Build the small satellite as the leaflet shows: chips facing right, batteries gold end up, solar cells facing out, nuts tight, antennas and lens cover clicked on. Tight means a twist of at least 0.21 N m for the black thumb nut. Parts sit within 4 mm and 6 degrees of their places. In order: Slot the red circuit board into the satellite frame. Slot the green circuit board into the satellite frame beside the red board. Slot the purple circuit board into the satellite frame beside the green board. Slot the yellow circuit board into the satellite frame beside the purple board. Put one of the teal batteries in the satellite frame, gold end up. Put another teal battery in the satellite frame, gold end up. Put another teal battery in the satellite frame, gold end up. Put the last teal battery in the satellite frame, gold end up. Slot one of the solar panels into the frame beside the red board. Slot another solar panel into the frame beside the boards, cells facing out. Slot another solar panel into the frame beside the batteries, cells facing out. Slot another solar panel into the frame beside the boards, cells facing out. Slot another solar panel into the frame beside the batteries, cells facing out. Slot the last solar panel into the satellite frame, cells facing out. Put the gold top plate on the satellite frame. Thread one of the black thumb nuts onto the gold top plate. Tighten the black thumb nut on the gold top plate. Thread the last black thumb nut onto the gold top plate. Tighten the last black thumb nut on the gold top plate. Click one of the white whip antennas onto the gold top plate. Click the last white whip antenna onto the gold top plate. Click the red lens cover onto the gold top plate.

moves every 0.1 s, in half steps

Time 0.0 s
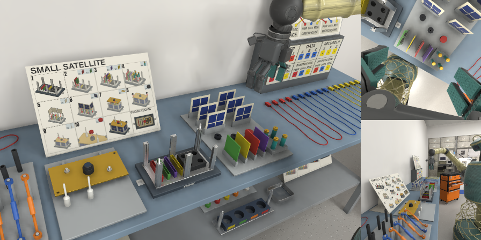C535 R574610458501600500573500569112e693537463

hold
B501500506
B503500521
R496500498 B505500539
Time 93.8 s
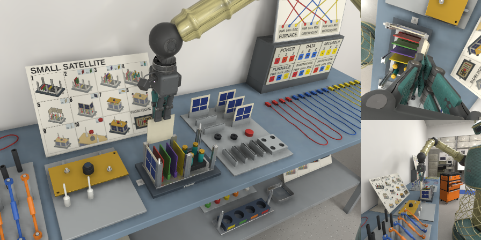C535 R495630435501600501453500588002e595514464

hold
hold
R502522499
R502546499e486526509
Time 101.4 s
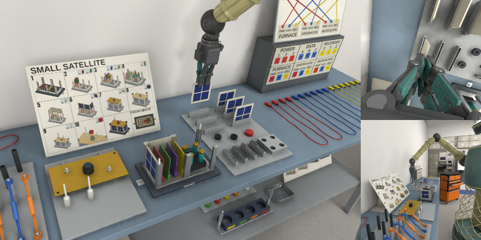C535 R533636512499600501548501412002e606500460

R498396489499488498500
R494402480500472500500
R492430465500452500500
R489460453499438498500e535484504
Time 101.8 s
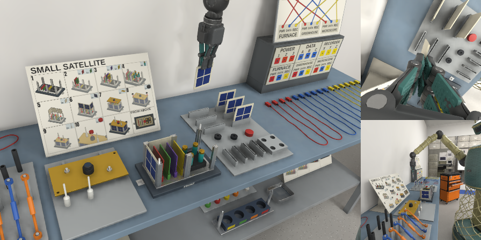C535 R532618506499600501570501428002e615490455

R487484449499430498500e530496514
R487494449500428500500e526502519
R487498446500428500500e523506518
R488498448500430500500e519508519
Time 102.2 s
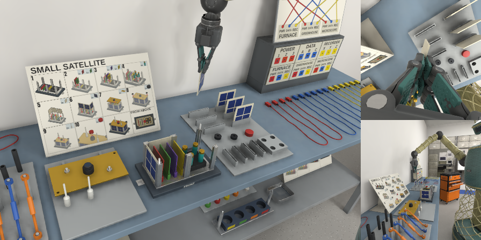C535 R529617495500600501597500476002e621490458

R488500448500430500500e517510520
R487500449500430500500e516512521
R488500448499428498500e513514520
R488498448499428498500e511514521
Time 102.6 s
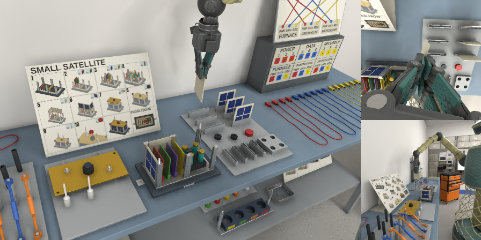C535 R526617483500600500595500530002e624492462

R487498449500430500500e510516520
R487500446500430500500e507516519
R488500448500430500500e506518520
R487500449498430501500
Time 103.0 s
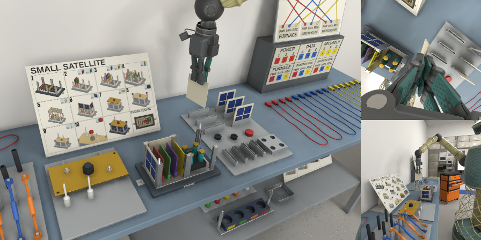C535 R523617472500600501566499575002e626496466

R487500449497430499500
R488498448500428500500
R487500446500428500500e496520517
R488500448500430500500e494524520
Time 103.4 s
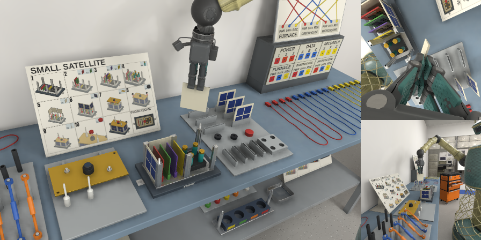C535 R520617460500600500517500599002e625500470

R488502451500430500500e492524517
R488508448500430500500e488524515
R488520448500432500500e481528515
R487532454498438501500
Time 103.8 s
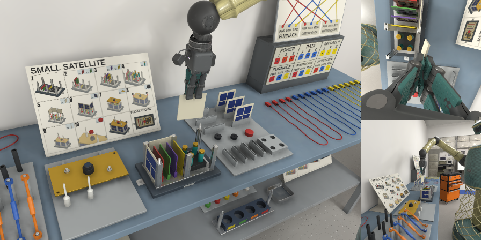C535 R518620450500600501464500593002e622505473

R492542472498460501500
R498544489500484500500
R501528497
hold
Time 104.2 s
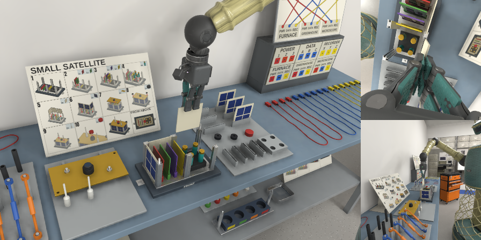C535 R517627447500600500453500588002e617509474

hold
R502498499
hold
R499508498
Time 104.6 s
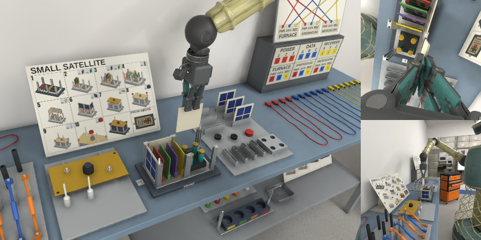C535 R517627447500600500453500588002e617509474

R498518497499500498500
R498520497
R499516498e492510503
Re498508504
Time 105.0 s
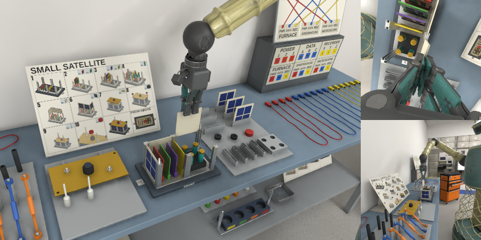C535 R517631447501600500453501588002e615511474

R502502499
hold
hold
R499524498
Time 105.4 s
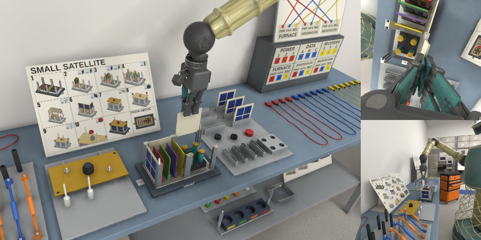C535 R517632447501600500453501588002e615511474

R500548500
R500562500e475528506
R500564500e474530507
R500562500e474528504
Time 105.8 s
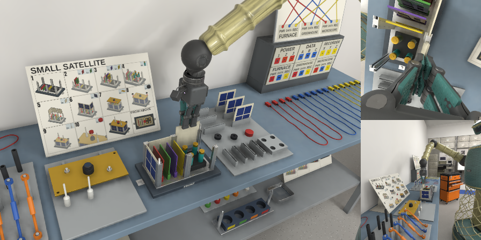C535 R517646447501600500453501588002e610517475

R500552500e478526502
R499540498e484518501
R502526499e488512500
R502512499e494506502
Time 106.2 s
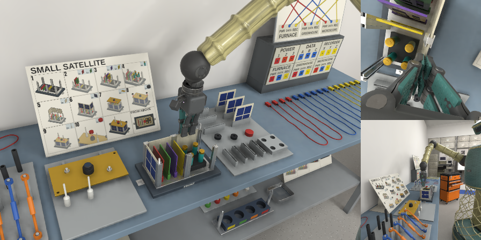C535 R517652447501600500453500588002e606520476

Re496506500
hold
hold
R500492500
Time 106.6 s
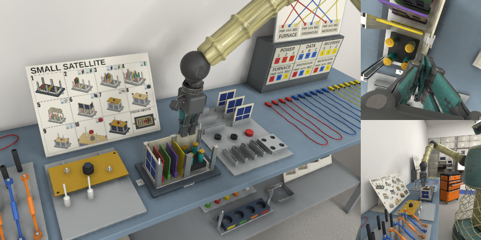C535 R517652447501600500453500588002e606520476

R500470500
R502450499e522480500
R502444499e523478499
R500446500e521476496
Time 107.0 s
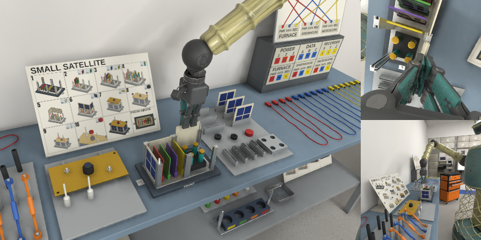C535 R517642447501600500453500588002e610516475

R499448498e519480497
R499448498e519480497
R500448500e518480495
R500454500e518482495
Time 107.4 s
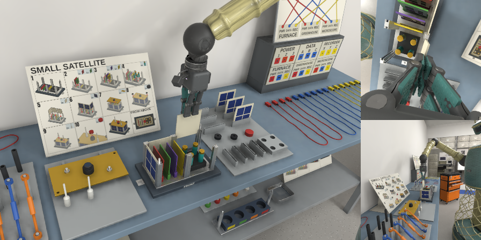C535 R517631447501600500453501588002e615511474

R499462498e514486496
R499480498e506494498
Re500498500
R500500500
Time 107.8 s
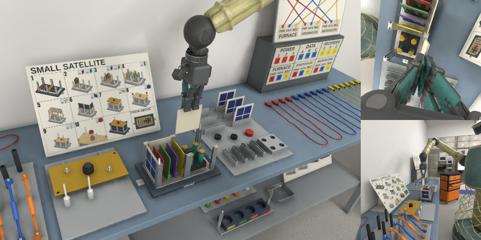C535 R517627447501600500453501588002e617510474

hold
R502500499
R501506497502500499500
R499514498
R499516498
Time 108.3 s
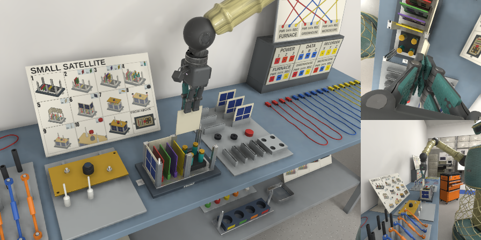C535 R517628446501600500453500588002e616510474

R500514500501500502500
hold
R502502499
hold
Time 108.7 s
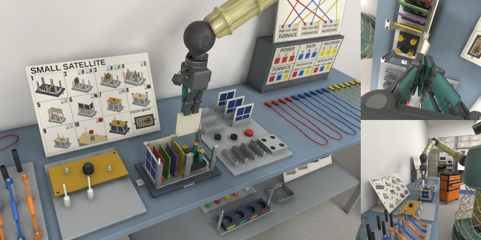C535 R517631447501600501453500588002e615510474

hold
R500522500e492514505
R500546500e481524507
R500562500e475528506
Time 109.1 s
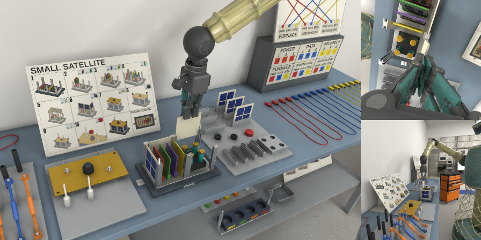C535 R517636446501600501453500588002e613513475

R500564500e472528504
R500562500e473528503
R500554500e475524502
R500540500e482520502
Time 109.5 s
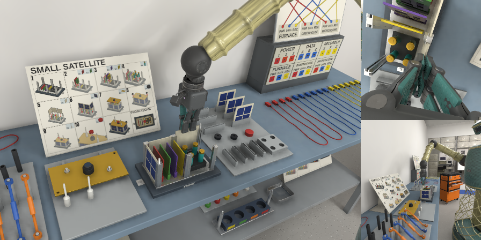C535 R517650447501600501453500588002e607519475

R500526500
R502514499
hold
hold
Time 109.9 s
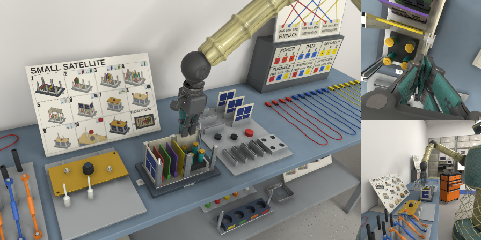C535 R517652447500600501453499588002e606520475

hold
R500508500499500498510
R500508500499500498506
hold
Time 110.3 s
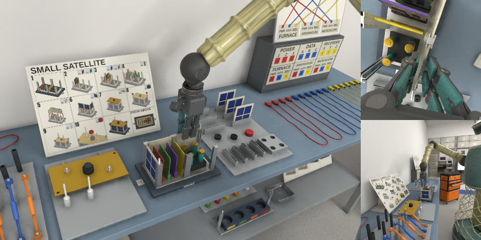C535 R517654447501600500453500588016e606521476

hold
R502480499
R504454502
R520442516
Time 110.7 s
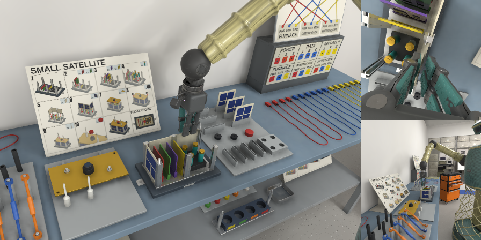C535 R517649447501600500453500588012e608518475

R544446539e571476522
R563462557e587486532
R572482568500500500500e589496536
R574496569500500500512e588502534
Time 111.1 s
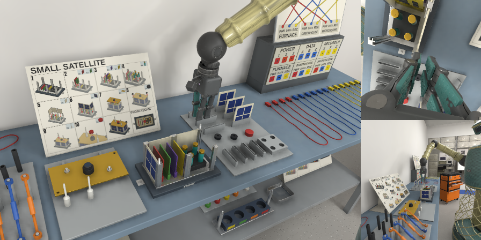C535 R530640458500600500453500588012e626515481

R576500568e589506531
R574500569e589510529
R576500570e590512526
R576500570e590514523
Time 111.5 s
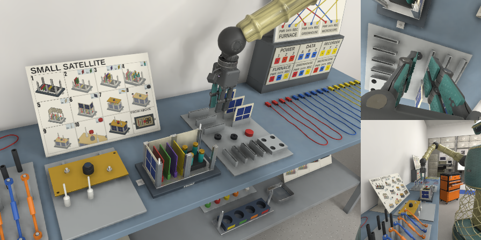C535 R546640474500600500453500588024e646517488

R576500568e591516520
R574500569e592520518
R574500569e590522514
R573504567e586524512
